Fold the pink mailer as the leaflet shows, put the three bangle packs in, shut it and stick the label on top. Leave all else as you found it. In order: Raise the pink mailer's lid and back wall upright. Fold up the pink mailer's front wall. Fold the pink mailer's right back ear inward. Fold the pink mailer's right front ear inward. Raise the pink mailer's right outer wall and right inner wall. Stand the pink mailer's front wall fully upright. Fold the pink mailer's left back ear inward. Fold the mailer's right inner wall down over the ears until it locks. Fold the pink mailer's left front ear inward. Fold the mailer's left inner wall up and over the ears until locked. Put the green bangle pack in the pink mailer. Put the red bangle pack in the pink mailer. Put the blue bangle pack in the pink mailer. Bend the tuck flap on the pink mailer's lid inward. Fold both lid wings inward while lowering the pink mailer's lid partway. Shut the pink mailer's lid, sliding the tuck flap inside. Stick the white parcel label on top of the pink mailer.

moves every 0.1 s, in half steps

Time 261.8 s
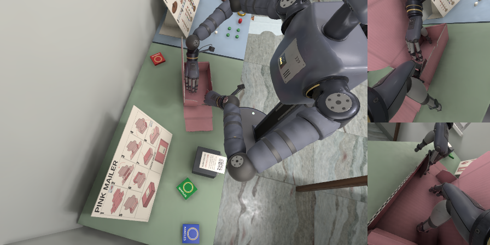C568 R516742412498600499504499400096t515491623i522606624m504611625r487607622l472604603e568675490 L542739378513598515574501432071t515512623i516395624m506457574r490460566l479461559e548667277

Rm499503500 Lm500499502
Rm499502501
Rm499501501
Rt501501500m499500501 Li500497499m499499502
Rm499499501
Rm499498501 Li499497499
L492500493
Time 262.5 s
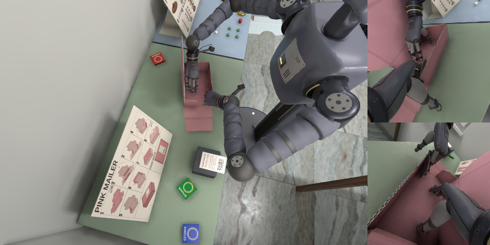C568 R516742412498600498504499400096t515491622i522606624m504611624r487607622l472604603e568676489 L542739378513598515574501432072t515512623i516393623m505457574r490460566l479461559e548667277

Rt502501500m499496502 L472500469
Rm499495502 L461502441496500502500i500501500m501499500
Rm500494502 L474502423491500506500m501500499
Rt502501501m500493503 L492502428489504510500t500488501i500507502e525472452
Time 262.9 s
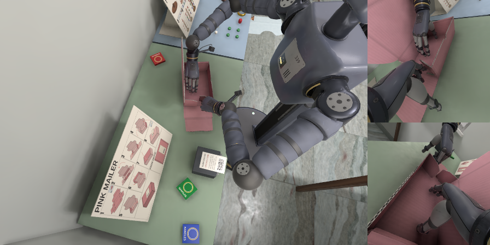C568 R516742412498600498504499400096t515490622i522606624m504611624r487607622l472604603e568676489 L537739367510599512573500432071t515512623i515396624m506455575r490460566l479461559e551662269

Rm500492503 L497500447495514509500t500484500i500512501m500501499e518468462
L496496465501522505500t500485497i500511500e514466469
Rm500492502 L494496471504524505500t500489491i500507498e511464474
Rm500491502 L492498471503526507500t501488484i500509488
